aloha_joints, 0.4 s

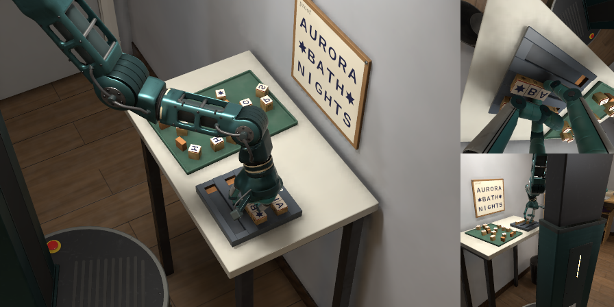R joints 22 25 61 -17 -69 -132, 492 -164 41, -10 26 -96, -40 87 28, 32, tips 0 30 106, 19 11 157, -19 11 158. Torso joints 791. Base. Camera 391 -1190 1357, 4 67 -74, 100 -8 -2
[0.379, 0.443, 1.068, -0.293, -1.205, -2.308, 0.22, 0.000, 0.030, 0.106, 0.019, 0.011, 0.157, -0.019, 0.011, 0.158, 0.791, 0.000, 0.000, 0.000]

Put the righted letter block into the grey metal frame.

[0.379, 0.442, 1.068, -0.293, -1.204, -2.308, 0.28, 0.000, 0.029, 0.106, 0.024, 0.014, 0.157, -0.027, 0.016, 0.157, 0.791, 0.000, 0.000, 0.000]
